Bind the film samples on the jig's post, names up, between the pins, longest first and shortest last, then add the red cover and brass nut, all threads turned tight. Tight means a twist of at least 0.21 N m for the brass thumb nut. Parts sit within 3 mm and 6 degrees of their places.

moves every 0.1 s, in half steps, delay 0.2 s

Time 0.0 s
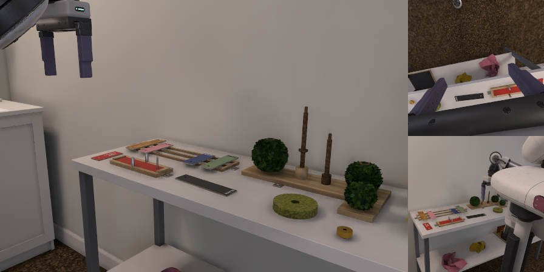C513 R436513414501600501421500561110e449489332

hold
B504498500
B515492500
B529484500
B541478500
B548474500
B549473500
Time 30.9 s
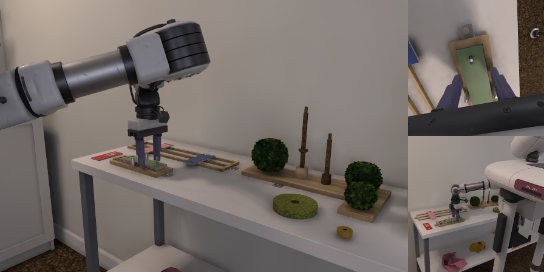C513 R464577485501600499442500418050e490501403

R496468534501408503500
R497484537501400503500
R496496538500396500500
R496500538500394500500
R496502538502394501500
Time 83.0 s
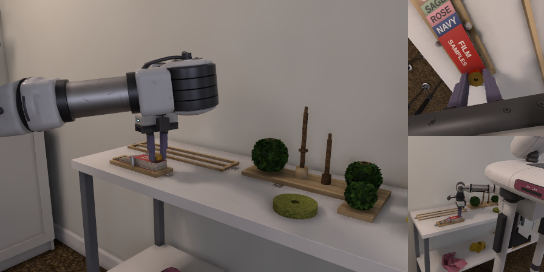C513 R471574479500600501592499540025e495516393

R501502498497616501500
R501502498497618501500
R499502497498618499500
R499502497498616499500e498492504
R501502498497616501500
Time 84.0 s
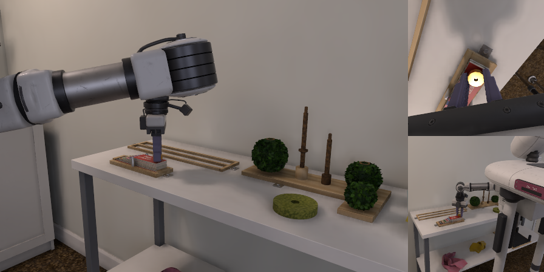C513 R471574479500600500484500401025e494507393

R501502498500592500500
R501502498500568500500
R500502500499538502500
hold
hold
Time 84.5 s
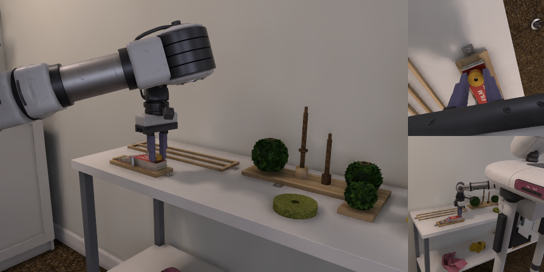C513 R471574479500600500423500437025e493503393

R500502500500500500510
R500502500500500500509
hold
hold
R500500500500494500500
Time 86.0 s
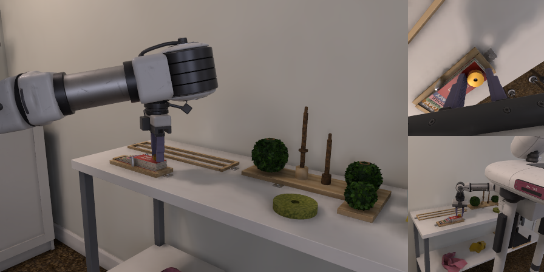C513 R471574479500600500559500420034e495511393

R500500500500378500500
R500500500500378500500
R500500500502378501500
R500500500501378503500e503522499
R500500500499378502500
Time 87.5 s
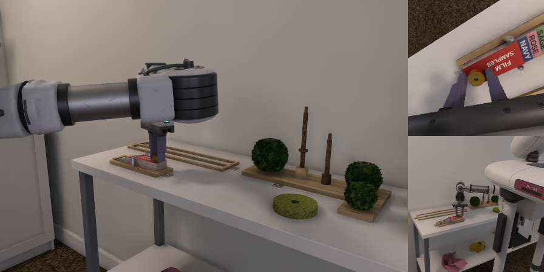C513 R471574479500600500425500566034e495520394

R500500500500416500500
R500500500500452500500
R500500500500482500466
R500500500
hold
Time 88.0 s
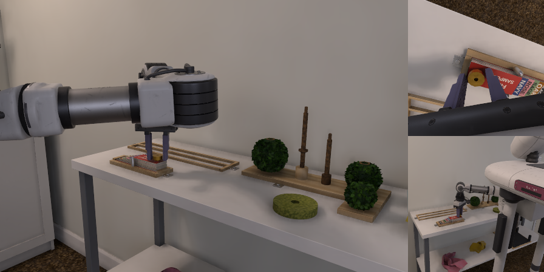C513 R471574479500600500401500511034e496522393

hold
R500500500500506500500
R500500500500534500500
R500500500500566500500
R500500500498594499500
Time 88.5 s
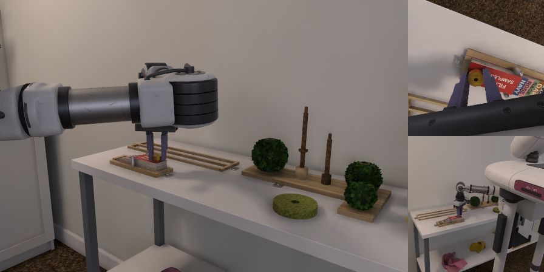C513 R471574479500600500402500520025e496521393

R500502500498612499500e501500498
R500502500498620499500
R500502500498622499500
R500502500498622499500
R501502498498622499500
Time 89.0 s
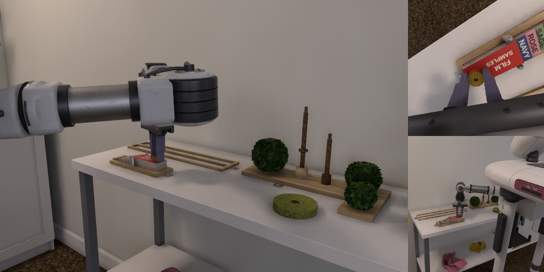C513 R471574479500600501463499593025e496520393

R501502498498622499500
R501502498498622499500
R501502498496622498500
R501502498496622498500
R501502498498624499500e499496502
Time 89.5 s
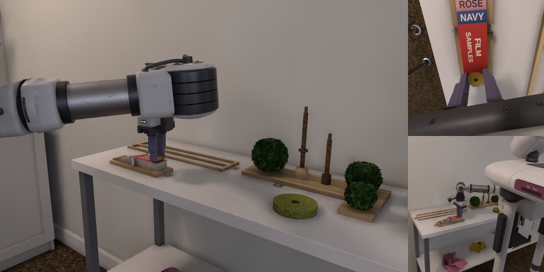C513 R471574479500600501567499574025e495517393

R501502498498624499500
R501502498497622501500
R501502498497622501500
R501502498498622499500
R501502498498622499500
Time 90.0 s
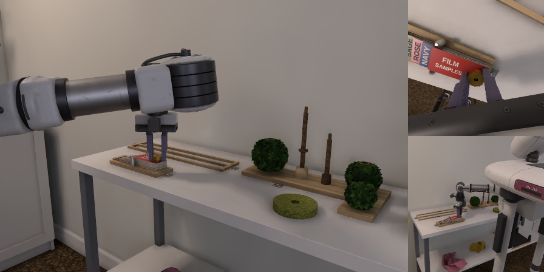C513 R471574479500600500596500472025e495514393

R501502498498622499500
R501502498498624499500
R500502500498624499500e498486499
R500502500497622501500
R500502500497622501500
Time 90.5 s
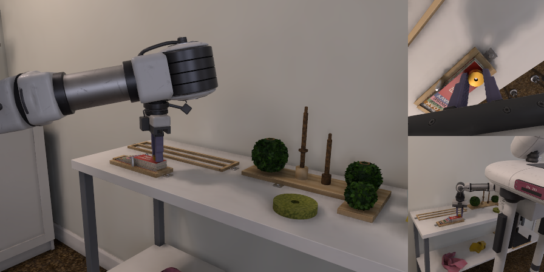C513 R471574479500600500516500401025e494509393

R501502498498620499500
R501502498498606499500
R500502500498584499500e497488501
R500502500498548499500
R500502500500518500500
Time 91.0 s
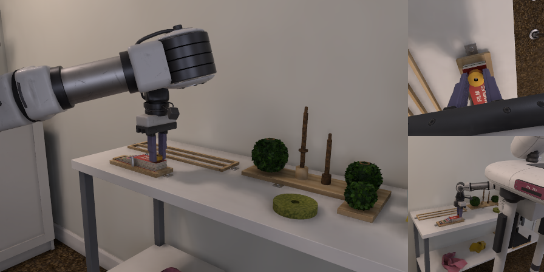C513 R471574479500600500427500432025e493504393

hold
hold
R500502500499498502510
R500502500499498502509
hold
R500500500500500500500
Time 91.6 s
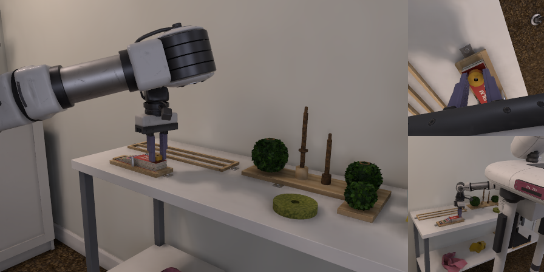C513 R471574479500600500422500438026e493504393

R500498500500494500500
R500498500500466500500
R500500500500436500500
R500500500500406500500
R500500500502388501500
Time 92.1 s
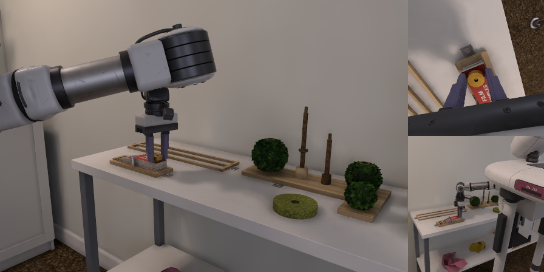C513 R471574479500600500433500426034e493505393

R500500500502380501500
R500500500500378500500e505526498
R500500500500378500500
R499502502499378502500
R500500500501378503500
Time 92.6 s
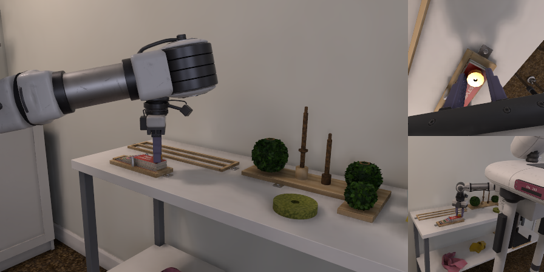C513 R471574479500600500529500404034e495511393

R500500500502378501500
R500500500502378501500
R500500500500378500500
R500500500502378501500
R500500500502376501500
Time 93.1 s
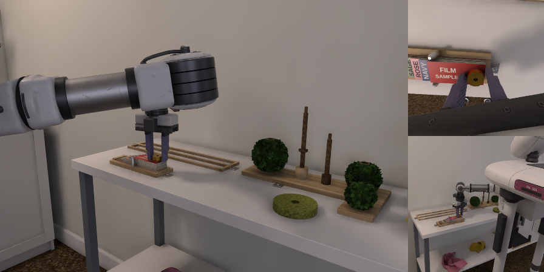C513 R471574479500600500599500484034e495514393

R500500500502378501500
R500500500500378500500
R500502500500378500500
R500502500499378502500e502520501
R500500500499378502500
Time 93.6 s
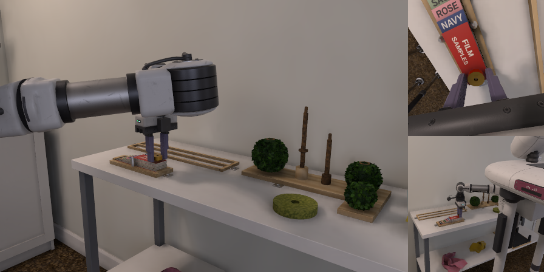C513 R471574479501600500557499582034e495517393

R500500500502378501500
R500500500502378501500
R500500500500378500500
R500500500500378500500
R500500500499380502500
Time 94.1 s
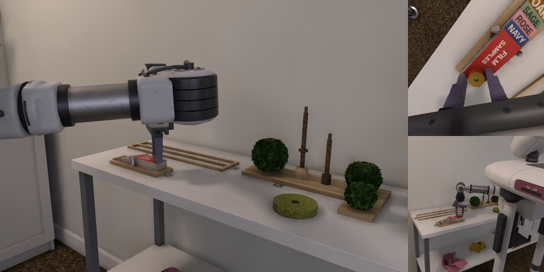C513 R471574479500600500452500588034e496520393

R500500500499394502500
R499500502502416501500
R500500500502452501500
R500500500500482500466
hold
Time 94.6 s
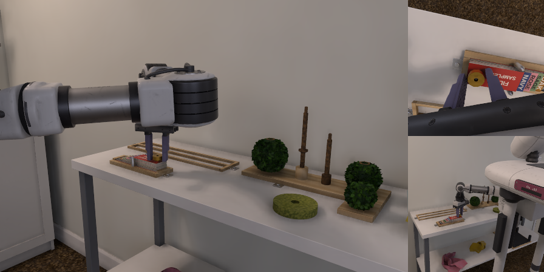C513 R471574479500600500401500514034e496521393

hold
hold
hold
hold
R500500500500506500500
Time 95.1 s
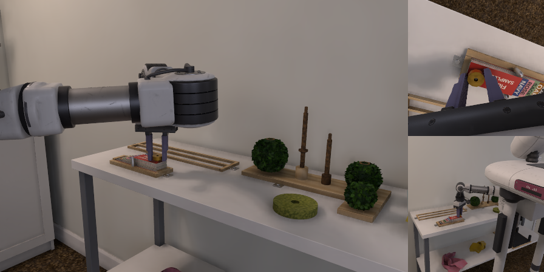C513 R471574479500600500401500511025e496521394

R500500500500532500500
R500500500500564500500
R500500500498592499500e501502498
R500500500498612499500
R500500500498620499500
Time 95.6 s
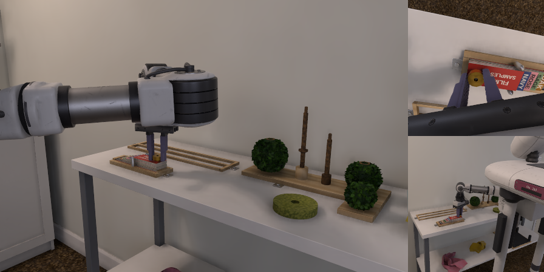C513 R471574479500600500409500542025e496521393

R500500500499622497500
R501500498499622497500
R503500499498622499500
R503500499498622499500
R502500501498624499500
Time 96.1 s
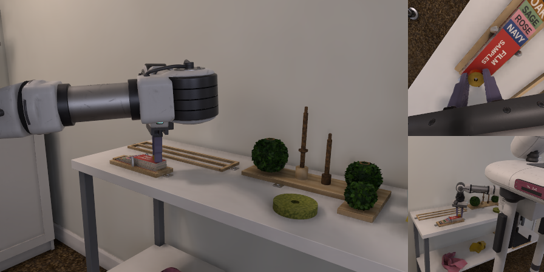C513 R471574479500600501495499600025e496519393

R500500500498624499500e499494502
R500500500498622499500
R500500500499622497500
R500500500498622499500
R501500498498622499500
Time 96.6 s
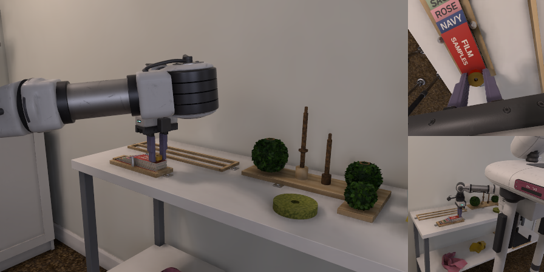C513 R471574479500600500588500548025e495516393

R500500500498622499500
R500500500498622499500e498492504
R500502500498622499500
R501502498498624499500
R501502498500624500500
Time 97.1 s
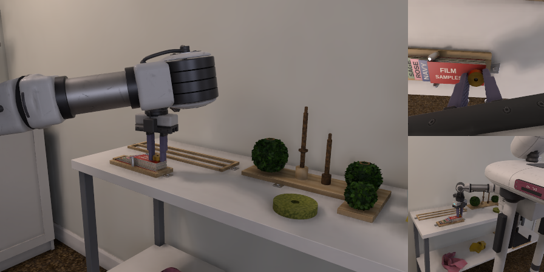C513 R471575479500600500582500442025e495513394

R500500500500622500500
R500500500498622499500
R500502500498622499500e497486501
R501502498498620499500
R503500499500604500500
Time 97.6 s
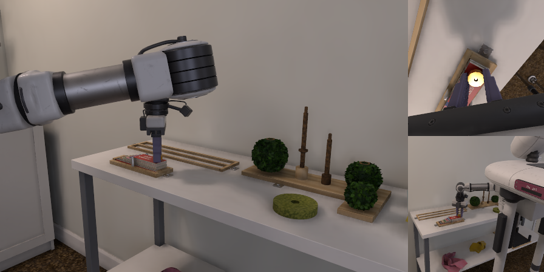C513 R471575479500600500484500401025e494508394

R502500501500584500500
R500500500500548500500
R500500500500518500500
hold
hold
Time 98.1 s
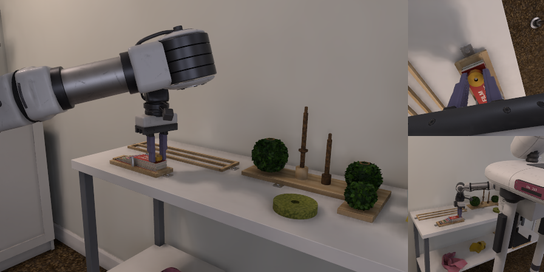C513 R471575479500600500423500436025e493505393

R502500501500500500510
R502500501500500500509
hold
hold
R498500499500496500500
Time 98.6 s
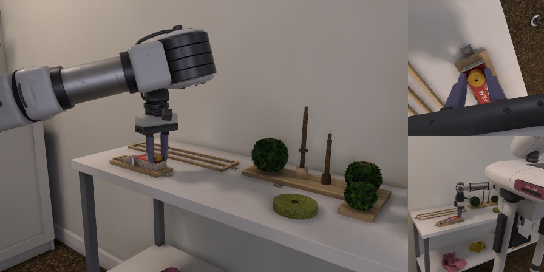C513 R471575479500600500422500437035e493505394

R498500499500476500500
R500500500500450500500
R500500500499420502500
R500502500499396502500
R500502500502386501500
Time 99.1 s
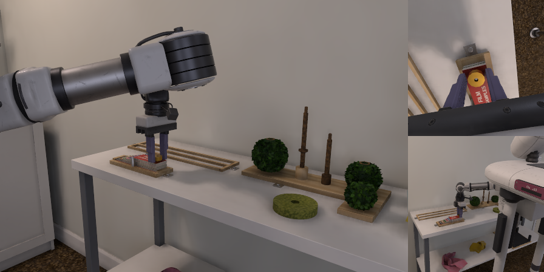C513 R471575479500600500448500414034e494506394

R500500500502384501500e504526500
R500500500502382501500
R500500500502382501500
R500500500500382500500
R500500500500382500500
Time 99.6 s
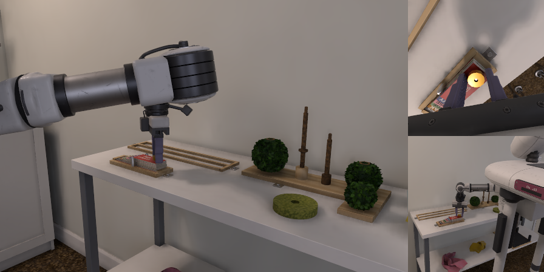C513 R471575479500600500549500413034e495512393

R500500500500384500500
R500500500502384501500
R500502500501382503500
R500502500499382502500
R500500500500384500500
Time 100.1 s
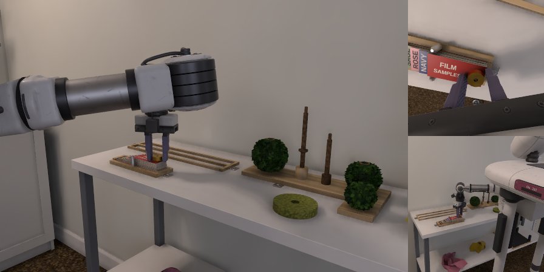C513 R471575479500600500600500502034e495515393

R499500502502384501500
R500500500502382501500
R500500500501382503500e502520501
R500502500499382502500
R500502500500384500500
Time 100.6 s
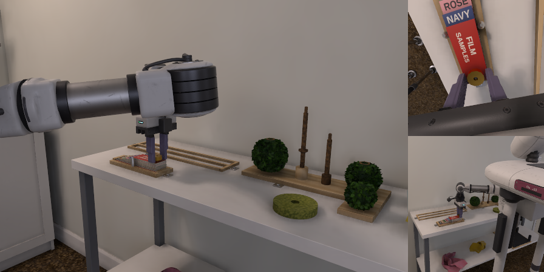C513 R471575479500600500546500589034e495518393

R500500500502384501500
R498500499501386503500
R500500500500406500500
R500500500500432500500
R500500500500462500500
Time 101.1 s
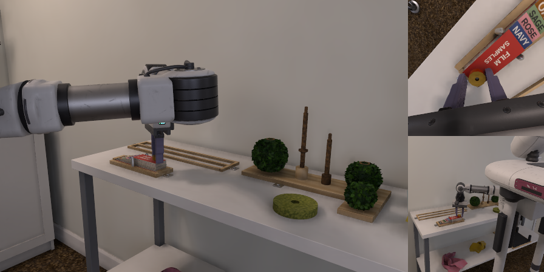C513 R471575479500600500450500587034e496520393

R500500500500486500466
hold
hold
hold
hold
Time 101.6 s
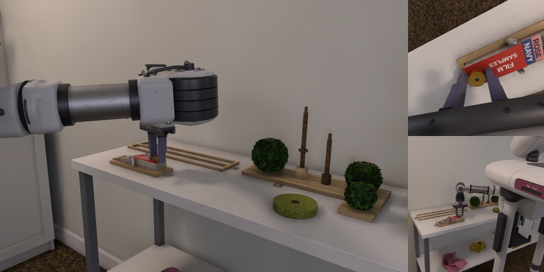C513 R471575479500600500436500577034e496520393

hold
R500502500500506500500
R500502500500530500500
R500502500500558500500
R500502500500588500500
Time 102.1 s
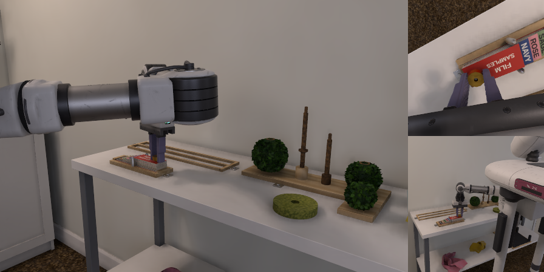C513 R471575479500600500443500582025e496520393

R500502500498610499500e500500500
R500502500498620499500
R500502500498622499500
R500502500498622499500
R500502500498622499500
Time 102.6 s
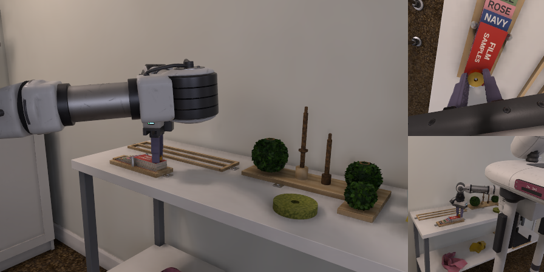C513 R471575479500600500535500594025e495519393

R500502500498624499500
R502502501498624499500
R502502501498624499500e499494502
R502502501498624499500
R502502501498624499500
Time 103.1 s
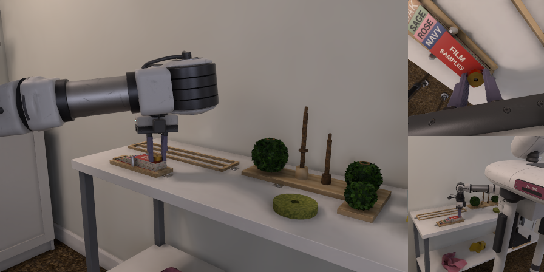C513 R471575479500600500600500510025e495516393

R502502501499624497500
R502502501499624497500
R501502498498622499500
R501502498498622499500e498488499
R501502498498620499500
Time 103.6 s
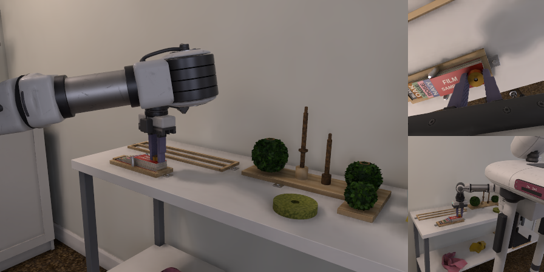C513 R471575479500600500552500415025e495512393

R501502498498602499500
R501502498497578501500
R501502498497546501500
hold
R502502501500504500500
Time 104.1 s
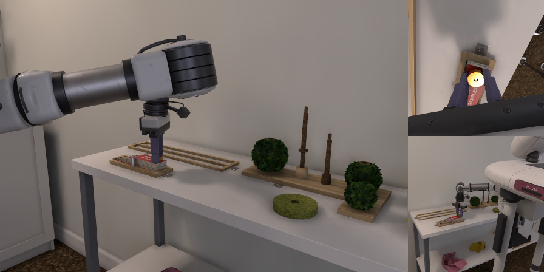C513 R471575479500600500476500403025e494509393

hold
R503502499500502500500
R503502499500514500500
R503502499500528500500
R502502501498536499500
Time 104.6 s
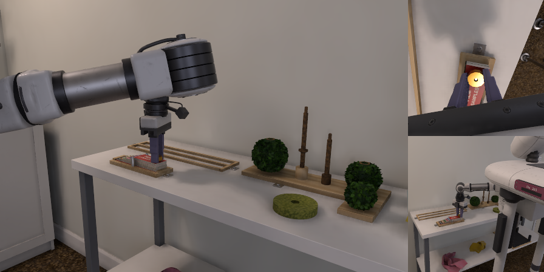C513 R471575479500600500471500404025e494508393

R502502501498534499500
R502502501500522500500
hold
hold
R503502499500516500500e501508503
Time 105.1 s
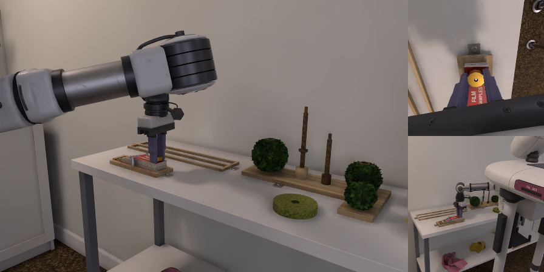C513 R471575479500600500451500413025e494507393

R503502499500530500500
R502502501500536500500
R502502501498534499500
R502502501500522500500
hold
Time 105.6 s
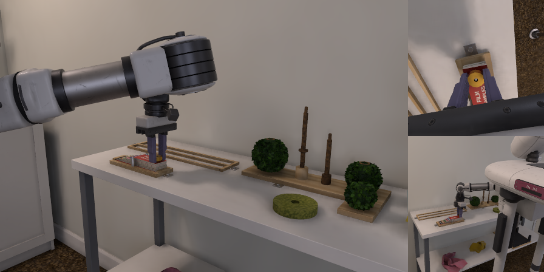C513 R471575479500600500432500426025e494507394

hold
R502502501500500500510
R502502501500500500509
hold
hold
hold
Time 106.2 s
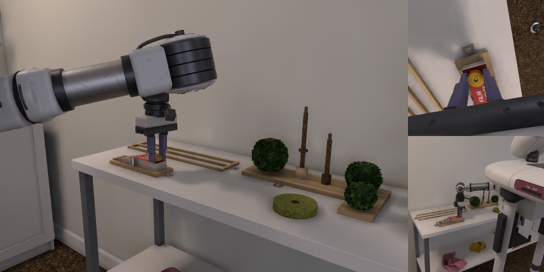C513 R471575479500600500429500429025e494507393

hold
R500502500500496500500
R500502500500478500500
R500502500500454500500
R500502500500426500500
R499502502499408502500
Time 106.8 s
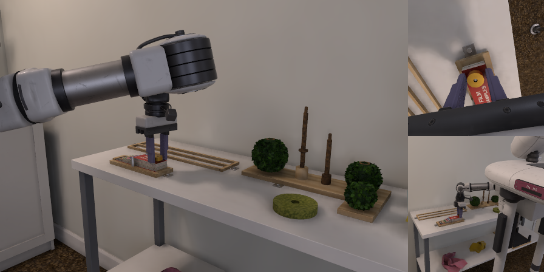C513 R471575479500600500437500422034e494507393

R497502501499414502500
R497502501502434501500
R497502501502464501500
R497502501499486502466
hold
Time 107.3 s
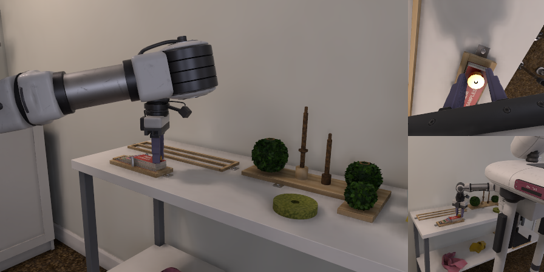C513 R471575479500600500498500400034e494510393

R498502499
hold
hold
hold
R498502499500504500500
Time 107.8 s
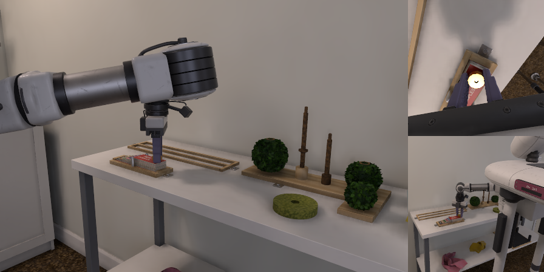C513 R471575479500600500501500400025e494510393

R498502499500516500500
R498502499498528499500
R501502498498538499500
R501502498499536502500
R501502498499522502500
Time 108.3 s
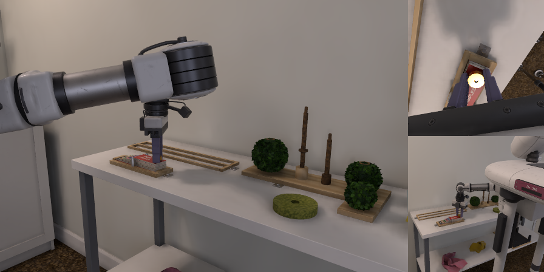C513 R471575479500600500488500401025e494509393

hold
hold
R500502500498516499500
R500502500498530499500
R500502500498536499500e500500500
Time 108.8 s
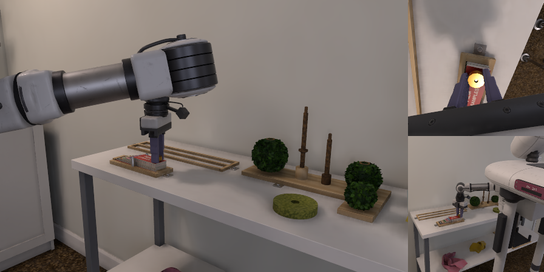C513 R471575479500600501474500404025e494508393

R500502500500536500500
R500502500499524502500
hold
hold
R500502500500502500520
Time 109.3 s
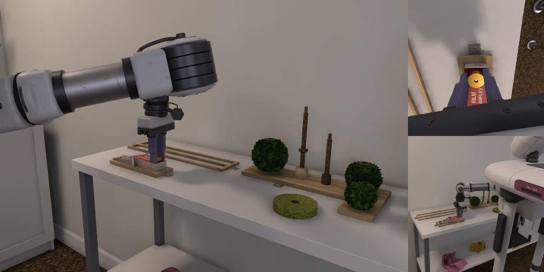C513 R471575479500600500451500413025e494508393

hold
hold
hold
hold
hold
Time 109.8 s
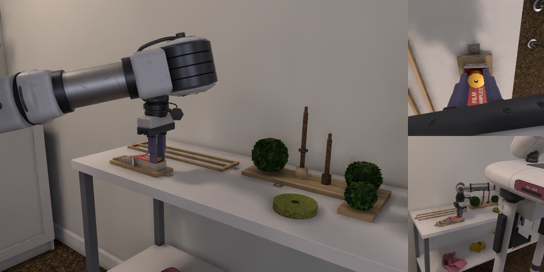C513 R471575479500600501450501413026e494508393

R502500501499500502515
R502490501
R501474503
R500446500
R500424500
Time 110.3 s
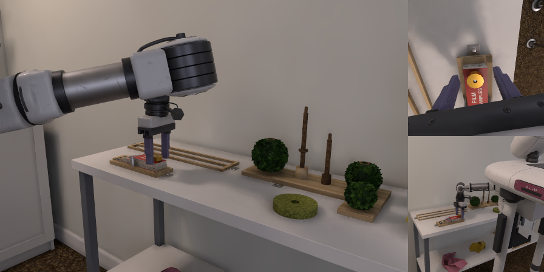C513 R471574479499600500450500414060e494507393

R500412500
R500416500
R502436501
R500460500
R500482500
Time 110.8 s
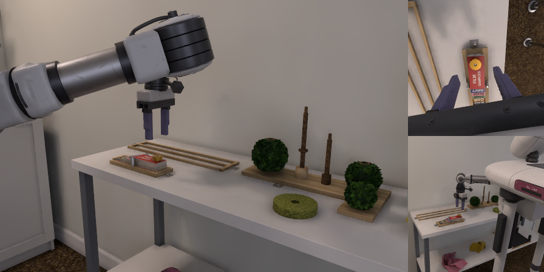C513 R471554479499600500450500414060e491497392

hold
hold
hold
R500506500500478500480
R500510500500452500500
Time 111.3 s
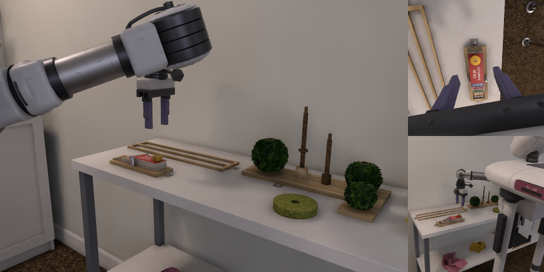C513 R471550479499600500450500413060e491496392

R500520500500422500500e511536505
R500528500500398500500
R500538500502384501500
R500544500502380501500
R500550500502380501500
